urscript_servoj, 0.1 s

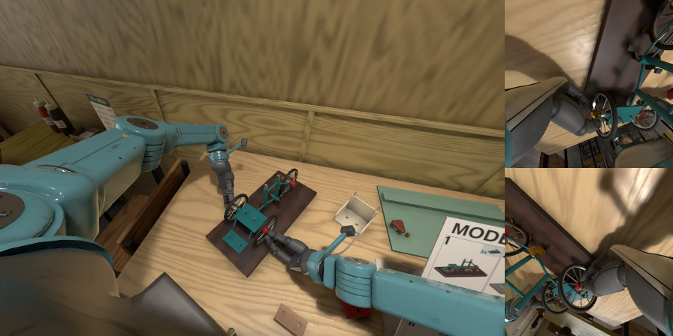R joints 79 11 -118 95 22 -13 -131, 389 163 67, 9 100 0, 0 0 -100, 0, tips 14 42 124, 21 51 125, 4 51 124. L joints 72 45 -96 43 130 -98 42, 407 317 68, -65 -76 -4, 0 -5 100, 12, tips 16 -27 124, 15 -67 125, 7 -42 71. Torso joints 285. Base. Head 36 45. Camera 143 48 583, 57 42 -70, 59 -81 0
servoj([1.3813, 0.1844, -2.0635, 1.6569, 0.3911, -0.2210, -2.2862]) # right
rq_move(255) # right
set_thumb([0.014, 0.042, 0.124]) # right
set_index([0.021, 0.051, 0.125]) # right
set_middle([0.004, 0.051, 0.124]) # right
servoj([1.2609, 0.7821, -1.6798, 0.7551, 2.2671, -1.7182, 0.7273]) # left
rq_move(223) # left
set_thumb([0.016, -0.027, 0.124]) # left
set_index([0.015, -0.067, 0.125]) # left
set_middle([0.007, -0.042, 0.071]) # left
set_torso([0.285])
set_base([0.000, 0.000, 0.0000])
set_head([0.6285, 0.7822])

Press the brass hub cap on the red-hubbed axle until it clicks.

servoj([1.3815, 0.1820, -2.0636, 1.6546, 0.3919, -0.2207, -2.2859]) # right
set_thumb([0.016, 0.055, 0.119]) # right
set_index([0.021, 0.042, 0.122]) # right
set_middle([0.004, 0.047, 0.123]) # right
servoj([1.2475, 0.7863, -1.6660, 0.6985, 2.2735, -1.7415, 0.6982]) # left
rq_move(233) # left
set_thumb([0.016, -0.031, 0.124]) # left
set_index([0.015, -0.063, 0.125]) # left
set_middle([0.007, -0.043, 0.074]) # left
